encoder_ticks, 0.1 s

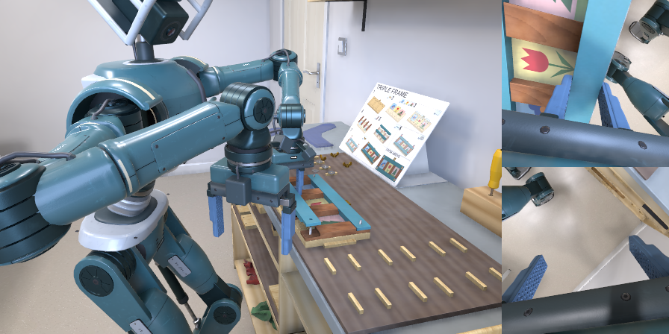R joints 91 86 -75 133 -79 101 -22, 299 -331 194, 0 1 -100, 94 -34 0, 110. L joints 100 31 -110 120 -90 73 17, 355 87 79, 1 1 -100, -95 -33 -1, 35. Torso joints 379. Base. Camera 368 -844 515, -12 92 -36, 99 12 -2
3086,3029,1189,3565,1151,3199,1801,110,3189,2398,792,3416,1020,2877,2242,35,379,0,0,2048

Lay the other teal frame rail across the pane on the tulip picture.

3084,3032,1187,3566,1149,3195,1800,110,3174,2394,783,3414,1003,2866,2246,27,380,0,0,2048
